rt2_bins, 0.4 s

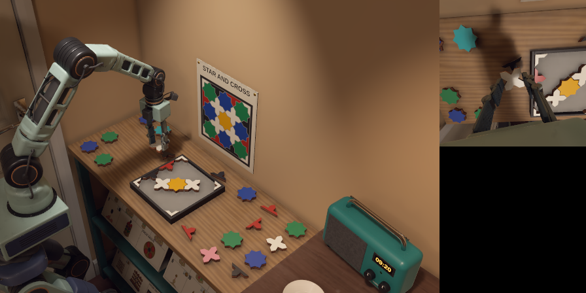R 528 23 84, 1 0 -100, 20 -98 0, 50. Base. Camera -299 -1237 1241, 52 58 -62, 75 -67 0

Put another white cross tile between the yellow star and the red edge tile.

0 118 53 126 127 129 210 179 128 128 128
